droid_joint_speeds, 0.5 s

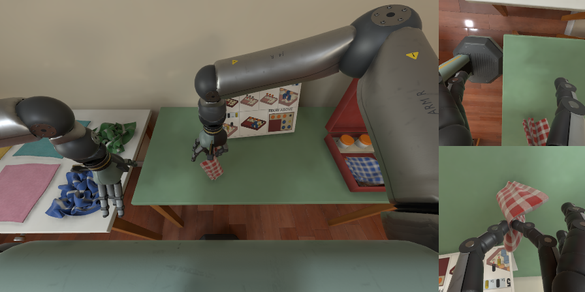R joints 106 7 -109 104 -70 11 96, 453 25 161, 1 0 -100, 0 100 0, 0, tips 0 -11 145, 23 77 145, 0 7 147, -23 78 145. L joints 117 72 -121 141 -81 0 -24, 337 324 153, 0 0 -100, 100 0 0, 126, tips 0 76 144, 23 -103 129, 0 -74 146, -23 -103 129. Torso joints 774. Base. Head 0 54. Camera 127 8 670, 58 0 -81, 0 -100 1

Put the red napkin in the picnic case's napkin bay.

[0.00, -0.03, 0.01, -0.01, 0.00, 0.00, 0.01, 1.00, 0.000, 0.000, 0.000, 0.000, 0.000, 0.000, 0.000, 0.000, 0.000, 0.000, 0.000, 0.000, 0.00, 0.05, -0.01, -0.01, -0.01, -0.01, -0.05, 0.00, 0.000, 0.000, 0.000, 0.000, 0.000, 0.000, 0.000, 0.000, 0.000, 0.000, 0.000, 0.000, 0.000, 0.002, -0.263, -0.005, 0.00, 0.00]
